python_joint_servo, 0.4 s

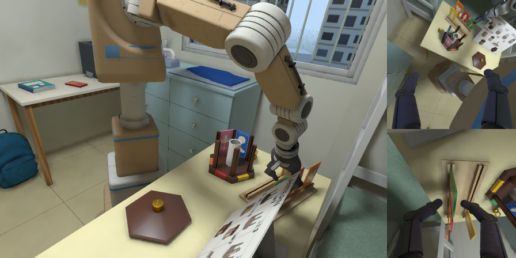R joints 77 63 -124 79 -23 3 5, 410 -482 138, 32 13 -94, -27 96 4, 36, tips 0 -27 146, 0 26 147. L joints 107 36 -57 142 -80 24 -93, 263 99 521, 14 -47 -87, -55 -77 33, 126, tips 0 75 146, 0 -74 147. Torso joints 656. Base. Camera -93 -896 597, 35 82 -45, 93 -35 7
right.servo_j([1.343, 1.094, -2.170, 1.373, -0.408, 0.049, 0.083])
right.gripper.move(0.036)
right.move_thumb(0.000, -0.027, 0.146)
right.move_index(0.000, 0.026, 0.147)
left.servo_j([1.876, 0.634, -0.992, 2.472, -1.391, 0.421, -1.623])
left.gripper.move(0.126)
left.move_thumb(0.000, 0.075, 0.146)
left.move_index(0.000, -0.074, 0.147)
torso.move(0.656)
base.move(0.000, 0.000, 0.000)

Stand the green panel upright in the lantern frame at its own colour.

right.servo_j([1.339, 1.092, -2.169, 1.372, -0.405, 0.046, 0.084])
right.gripper.move(0.025)
right.move_thumb(0.000, -0.021, 0.146)
right.move_index(0.000, 0.021, 0.147)
left.servo_j([1.875, 0.634, -0.992, 2.471, -1.392, 0.421, -1.624])
